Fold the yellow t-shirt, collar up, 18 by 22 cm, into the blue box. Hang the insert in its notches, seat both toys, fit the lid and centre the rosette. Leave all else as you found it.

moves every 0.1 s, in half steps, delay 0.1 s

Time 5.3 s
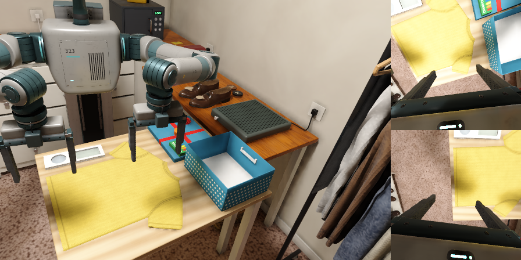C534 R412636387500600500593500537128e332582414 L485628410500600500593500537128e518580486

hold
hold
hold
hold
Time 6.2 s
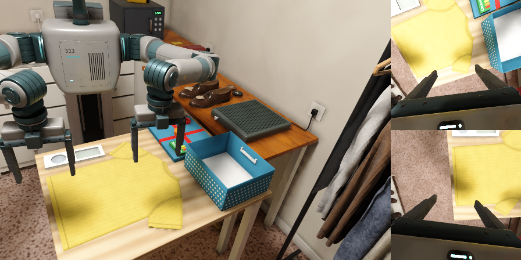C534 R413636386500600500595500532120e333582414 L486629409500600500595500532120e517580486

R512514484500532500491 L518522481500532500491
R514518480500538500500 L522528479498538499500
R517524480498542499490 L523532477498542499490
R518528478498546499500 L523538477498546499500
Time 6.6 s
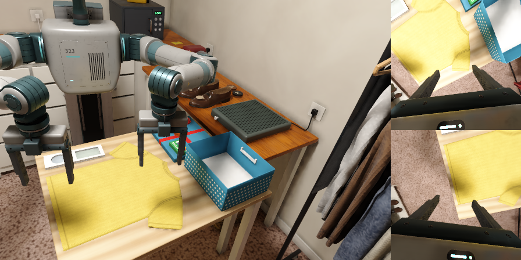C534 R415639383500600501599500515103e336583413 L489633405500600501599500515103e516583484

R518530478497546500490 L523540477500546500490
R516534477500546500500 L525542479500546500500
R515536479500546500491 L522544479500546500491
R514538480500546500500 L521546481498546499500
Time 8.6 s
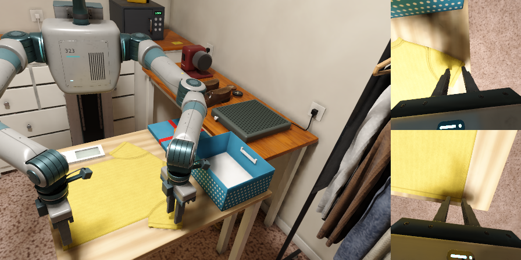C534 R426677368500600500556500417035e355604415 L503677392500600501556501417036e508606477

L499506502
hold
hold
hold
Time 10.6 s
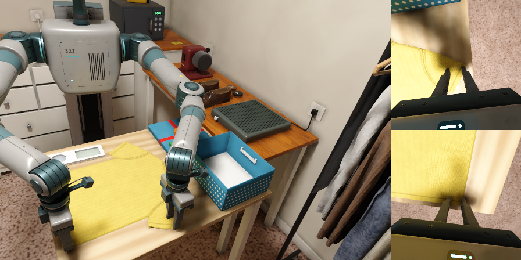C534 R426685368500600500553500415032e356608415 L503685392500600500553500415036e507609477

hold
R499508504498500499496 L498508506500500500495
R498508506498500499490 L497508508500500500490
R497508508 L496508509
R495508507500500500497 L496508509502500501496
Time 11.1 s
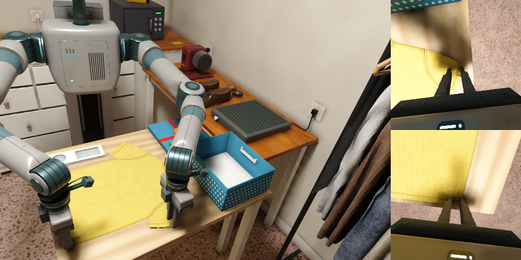C534 R426685368500600500553500415023e355608415 L503685392500600499553499415026e508609478

R495508507 L496508509
R495508507500500500497 L496508509502500501495
R494508508 L495508511
R494508508500500500496 L495508511500500500496
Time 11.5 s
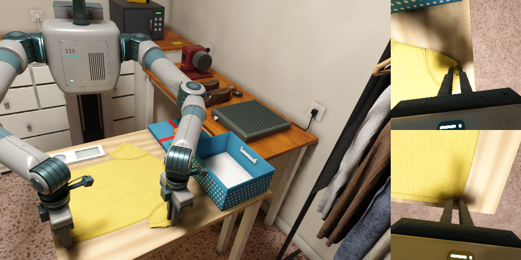C534 R426685369500600500553500415016e354608415 L502685393500600499553500415018e509609478

L495508511
R497508508500500500497 L496508509503500500495
R496508509 L496508509503500500500
R496508509500498500497 L496508509503500500497
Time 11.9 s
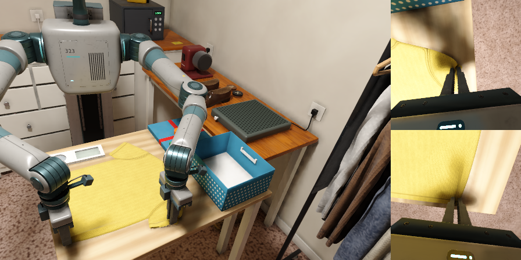C534 R425685370500600499552500415010e353608415 L502685394500600499553499415009e510609479

R494506508 L495508511
R494506508 L496508512
hold
R495506507
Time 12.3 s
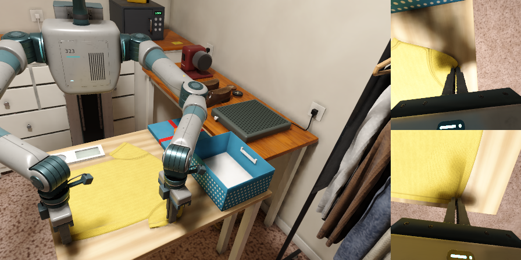C534 R425685371500600499553499415006e352608415 L501685395500600499553499415005e511609480

hold
L498508506
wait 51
L498502506500500500500
R498504503498500499500 L498498506
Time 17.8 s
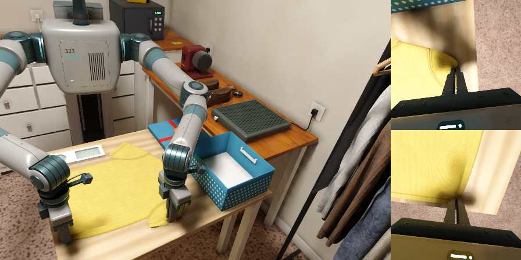C534 R424685371500600499553499415005e351608415 L501685395500600500553499415005e511609480

R497500505 L498492506498500499500
R497498505497500498500 L498484506497500498500
R497496505495500497500 L497476508495500497500
R497492505495500497500 L497470508493500495500
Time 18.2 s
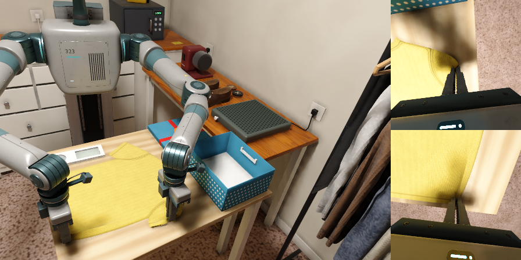C534 R424684371501600498553498415005e350608414 L501684396501600499553498415005e513609481

R497488505493500495500 L493468510493500495500
R497486505493500495500 L492466511493500495500
R498484506492500494500 L491462516492500497500
R497482508492500494500 L489460519491500496500
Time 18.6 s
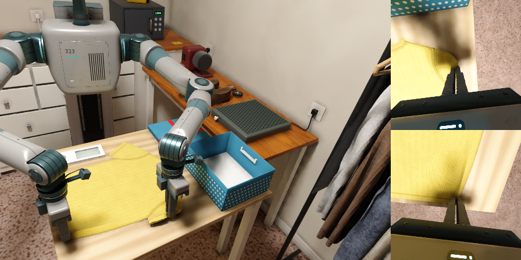C534 R424683372503600495553494415005e346607414 L500679397504600495553494415005e517606484

R497482508490500493500 L487458525491500496500e527476521
R496484509490500493500 L483460527492500494500
R493486510490500493500 L482464532492500494500
R492486511492500494500 L480466532492500494500
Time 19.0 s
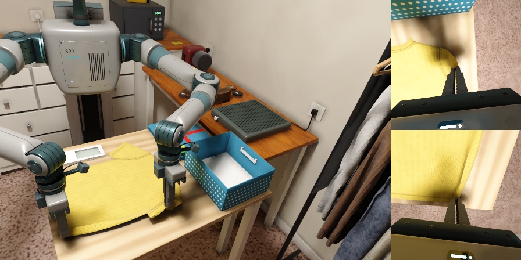C534 R423680373507599489552486416005e341606413 L498671401507599489552487416004e522602488

R492486511492500494500 L479470537491500496500
R492486511491500496500 L476470537491500496500
R493488513491500496500 L477472540491500496500
R493488513490500493500 L474474543492500494500
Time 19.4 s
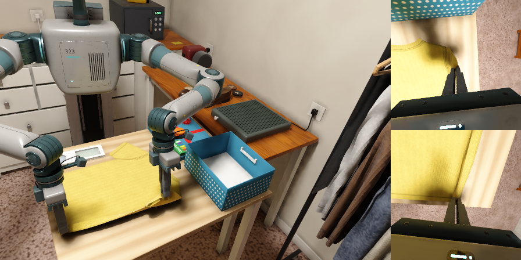C534 R422678374510598484552481417005e335605413 L495667406510598484552481417004e527600493

R491488513490500493500 L473478545492500494500
R491488513490500493500 L472482546492500494500
R491490513492500494500e477494501 L472486546492500494500
R492492514492500494500 L472490546492500494500
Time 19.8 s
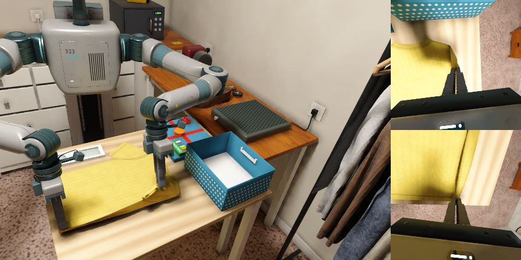C534 R421676376514596477551473418005e330605413 L490663414514596477551473418004e530598497

R492494514492500494500 L472494546492500494500
R490498515491500496500 L472500546491500496500
R491500513491500496500 L472504546491500496500
R491502513490500493500 L472508546491500496500
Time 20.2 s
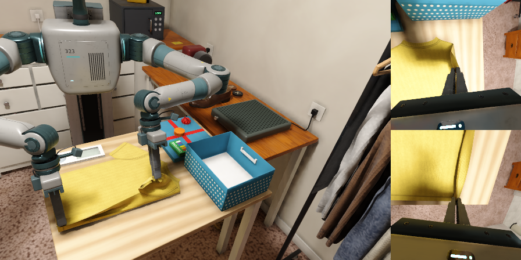C534 R420676378517595473550468420005e325604413 L486662421517595473550468420004e533598501

R491502513490500493500 L473508545492500494500
R492502514490500493500 L473510545492500494500
R492502514491500496500 L474514543492500494500e502508504
R492504511491500496500 L475518541492500494500
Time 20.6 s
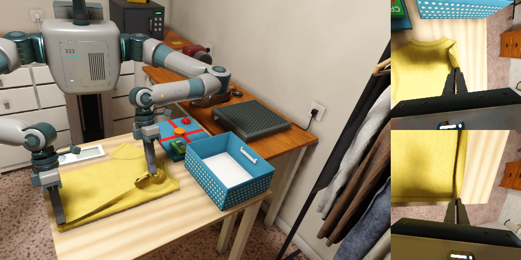C534 R418676380521592467549461422005e321605414 L480664429520592467549461422004e534600503

R493506513492500494500 L478522538492500494500
R493508513490500493500 L477526535492500494500
R493506510490500493500 L480526532492500494500
R494506508489500495500 L481528530492500494500
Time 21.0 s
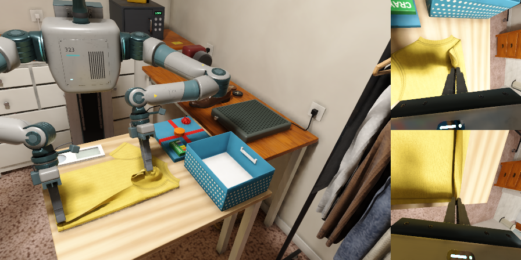C534 R417678382524589462547455424005e318606415 L476668435524589462547455424004e534602503

R494508508491500496500 L483530527491500496500
R497508508492500494500 L485532524491500496500
R497506508492500494500 L489532519492500494500
R497506505492500494500 L491530516492500494500
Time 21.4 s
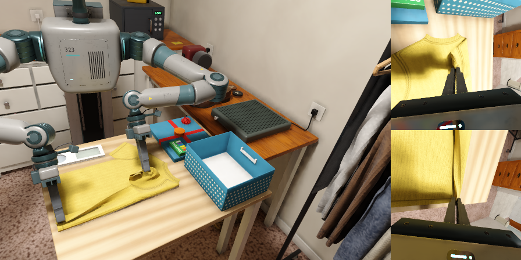C534 R417679383526587458546451426005e315608415 L474673439526587458546451426004e533607503

R497506505491500496500 L493526513492500494500
R498506503493500495500 L495524511493500495500
R500504503493500495500 L495520507493500495500
R499504502495500497500 L497520505495500497500
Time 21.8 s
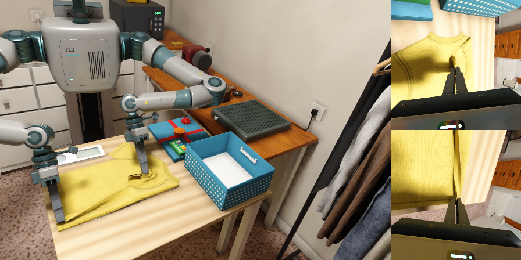C534 R416680384529584454544445429005e313611416 L473678441529584454544445429004e532612502

L498516503
R499502502497500498500 L500512503496500499500
Le501500498
L500502503498500499500
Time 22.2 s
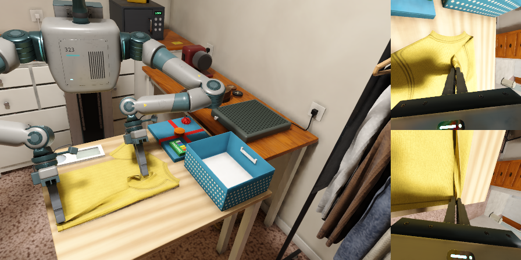C534 R416681384530582452544443430005e312612417 L472681441530582452543443430004e531615502

hold
hold
hold
R498500506 L498500506
R497500508 L497500508
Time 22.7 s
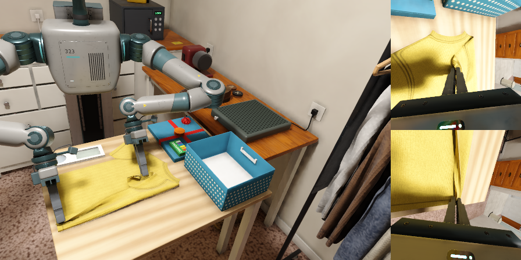C534 R416681384531582452543443430005e311613417 L472681442530582451543443430004e531614501

R495498507 L495500511
R495498507499500502507 L495498511500500500508
hold
hold
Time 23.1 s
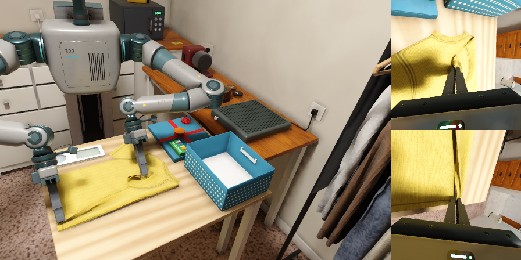C534 R416681384531582452543443430005e311613417 L472681443530582451543443430008e531615501

hold
R499498502500500500512 L499498502500500500512
R499496502 L499496502
hold
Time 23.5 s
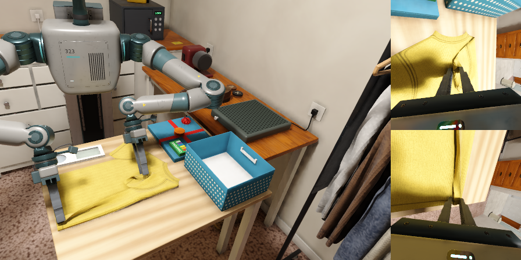C534 R416681385530582451544443431024e311613417 L472681443530582451543443430024e531615501

R499496502
hold
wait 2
R499496504 L498494503
R498492506 L497492505
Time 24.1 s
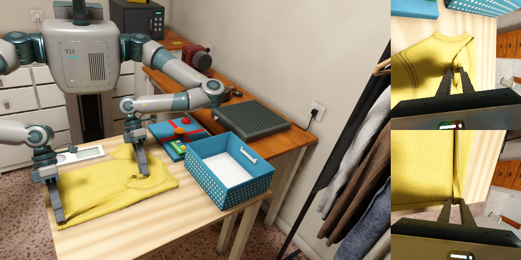C534 R415681385530582451544443431024e311613417 L472681443530582452543443430024e531615501

R496488509 L494488508
R493484513 L493484513
R490480517 L490480517
R487478522 L487478522
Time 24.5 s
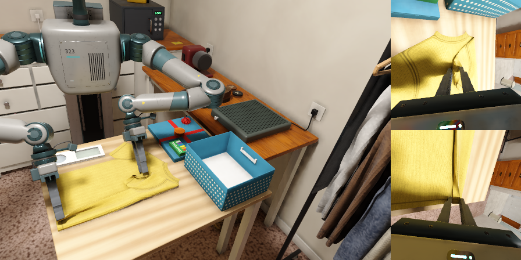C534 R415679386530582451544443431024e310612417 L471679444530582451543443430024e531614501

R482476529 L482476529
R480476535500500500503e483486503 L480476535500500500504
R475474541508500503500e484476501 L475476541507500505500
R471476548516500509500e488468499 L471476548514500508504
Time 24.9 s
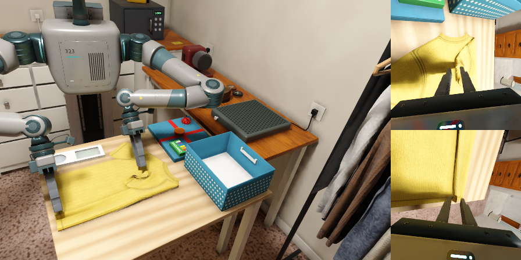C534 R412675391530582451544443431027e307611417 L468675449530582452543443430028e530613499

R465476559524500515500e500464497 L464476558524500515500
R461474568530500519504e503460495 L458476569532500518503e499464492
R457476577534500522500e504460498 L454476578535500523500e502462497
R455478581535500523500 L452478581537500521500e505468496
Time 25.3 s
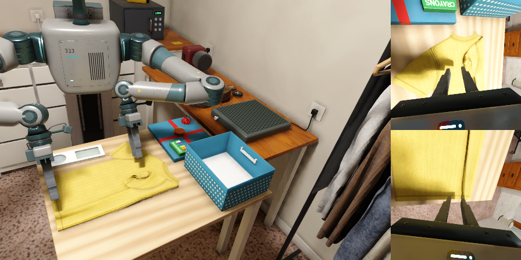C534 R405671401523590463548457424031e306605417 L461672459523590463547457423034e529610498

R453484580535500523500 L453484580535500520500e500486497
R457492575532500520500 L455494574533500519500e501494498
R460504567529500518500 L460504567527500517500e497508500
R463516562524500515500 L463516562524498515503
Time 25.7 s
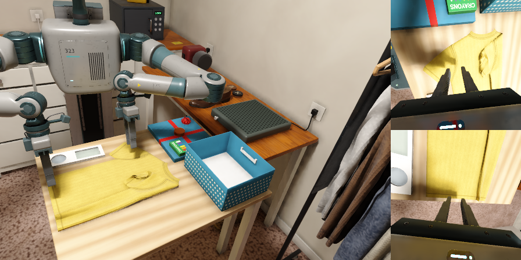C534 R398669413511598481552478417031e306599417 L453669472511598482551479417034e529606497

R467526557521500512500 L467526557521498512500
R470532552517500510500 L470534552519500511500
R474534543516500509500 L473536545515500510500
R479534537513500509500 L478534538511500508500
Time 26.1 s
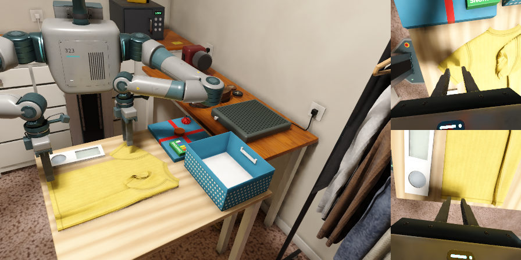C534 R392674423504600493553492416031e305601417 L448674481504600494553492415037e528610497

R483530527510500507500 L483528527510500507500
R488524521508500506500 L488524521508500506500
R492514514 L493514513
hold
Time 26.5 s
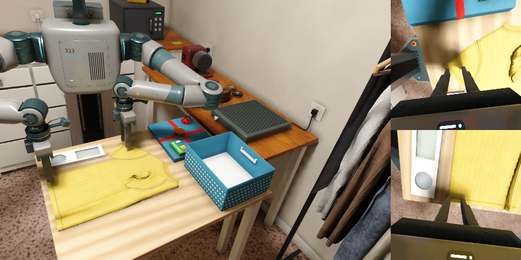C534 R389679427500600499553499415031e305604417 L445679486500600499553499415037e528615498

R499500504
hold
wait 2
R499500502 L498502506500500500497
R498504503500500500497 L497504510500500500495
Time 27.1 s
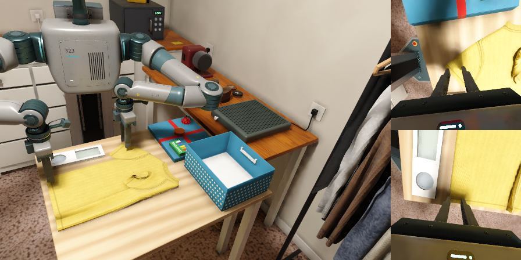C534 R389680428500600500553500415031e305604417 L445679486500600500553500415037e528616498

R497508505 L498508516
R495510507 L498512516
R497514505 L500516514
R498516503 L499518509
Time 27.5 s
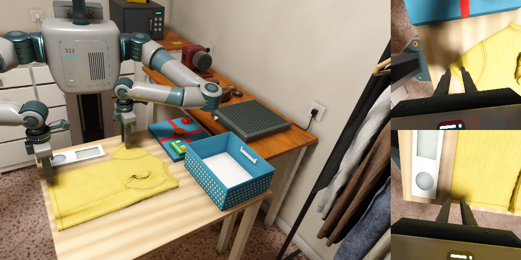C534 R389681428500600500553500415028e305605417 L444681488500600500553500415032e528617499

R500518503 L500518507
R500516503 L499516504500500500497
R500514503 L499512504
R499510502 L500510503
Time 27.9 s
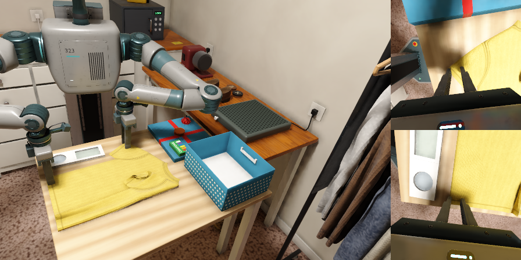C534 R388684428500600500553500415028e305607418 L444684489500600500553500415029e528620500

hold
hold
hold
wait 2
R500506500 L502506501
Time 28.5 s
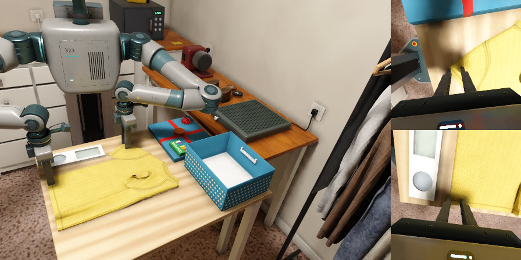C534 R388685428500600499553499415028e305608418 L444685489500600500553500415029e528621500

R501506498500500500496 L501506498501500498497
hold
R502506497500500500493 L502506497501500498494
L503506495500500500500
R501506498502500501496 L505506496500500500495
